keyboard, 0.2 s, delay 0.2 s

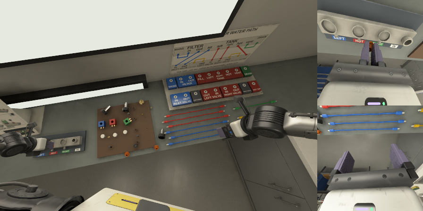R 307 505 93, -4 100 8, 94 1 33, 94. L -586 673 30, 1 100 0, 99 -1 13, 9. Base. Head 12 69. Camera 767, 0 93 36, 100 0 0

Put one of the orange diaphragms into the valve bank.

L> a18 f1 w2 x1
